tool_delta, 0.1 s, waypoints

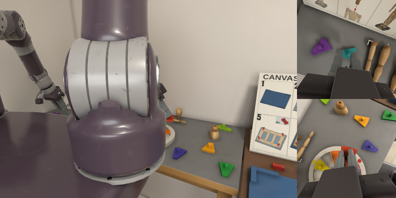R 67 261 662, 53 85 4, 14 -4 -99, 12. L -477 318 925, 16 89 43, 94 0 -34, 22. Base. Camera 383, -1 29 96, 100 2 0

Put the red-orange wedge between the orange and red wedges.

R467486529492501515488 L500501500500500500500 B500500500
